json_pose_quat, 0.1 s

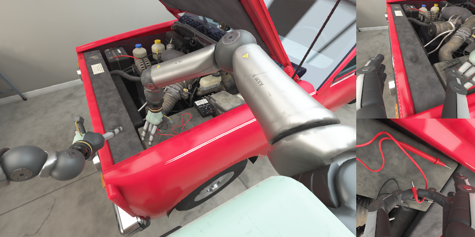R 592 -134 1038, -3 6 -100, -53 84 7, 4, tips 0 -13 128, 23 83 143, 0 9 130, -23 80 144. L 585 94 1167, 82 -23 -53, -27 -96 0, 126, tips 0 76 145, 23 -74 147, 0 -74 147, -23 -74 147. Base. Head -25 48. Camera 128 -33 1647, 60 -28 -74, -42 -91 0
{"right": {"position": [0.592, -0.134, 1.038], "rotation": [0.008, 0.277, -0.960, -0.035], "gripper": 0.004, "thumb": [0.000, -0.013, 0.128], "index": [0.023, 0.083, 0.143], "middle": [0.000, 0.009, 0.130], "ring": [-0.023, 0.080, 0.144]}, "left": {"position": [0.585, 0.094, 1.167], "rotation": [0.068, 0.865, -0.121, 0.482], "gripper": 0.126, "thumb": [0.000, 0.076, 0.145], "index": [0.023, -0.074, 0.147], "middle": [0.000, -0.074, 0.147], "ring": [-0.023, -0.074, 0.147]}, "base": [0.000, 0.000, 0.000], "head": [-0.437, 0.836]}

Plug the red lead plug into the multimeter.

{"right": {"position": [0.593, -0.141, 1.053], "rotation": [0.008, 0.202, -0.979, -0.032], "gripper": 0.000, "thumb": [0.000, -0.010, 0.127], "index": [0.023, 0.079, 0.145], "middle": [0.000, 0.002, 0.128], "ring": [-0.023, 0.078, 0.145]}}
